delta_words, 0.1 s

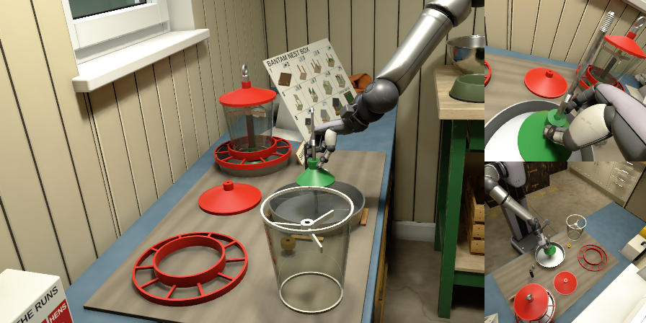R 122 428 977, -40 88 -25, -59 -4 81, 11, tips 18 21 104, 14 52 106, 6 38 53, -8 36 47. Base. Camera 569, -4 39 92, 100 10 0

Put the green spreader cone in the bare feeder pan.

R down 53 away 1 tipaway 0 close 11t502519494i503479491m500500500r500500500
